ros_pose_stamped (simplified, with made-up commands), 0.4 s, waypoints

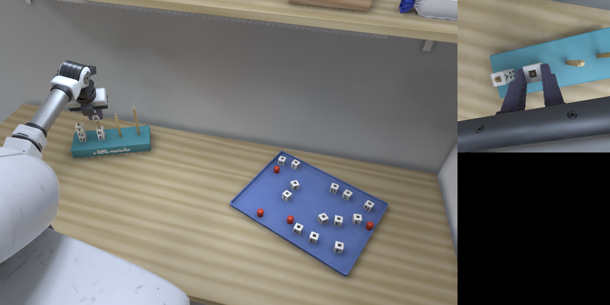R 826 451 139, 35 21 -92, 51 -86 0, 21. Base. Camera 91 -289 867, 69 26 -68, 36 -93 2
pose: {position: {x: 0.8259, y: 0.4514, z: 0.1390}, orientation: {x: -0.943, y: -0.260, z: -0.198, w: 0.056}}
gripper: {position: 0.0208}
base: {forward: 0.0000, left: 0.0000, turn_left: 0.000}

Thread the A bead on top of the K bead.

pose: {position: {x: 0.8258, y: 0.4519, z: 0.1059}, orientation: {x: -0.943, y: -0.261, z: -0.198, w: 0.056}}
gripper: {position: 0.0003}
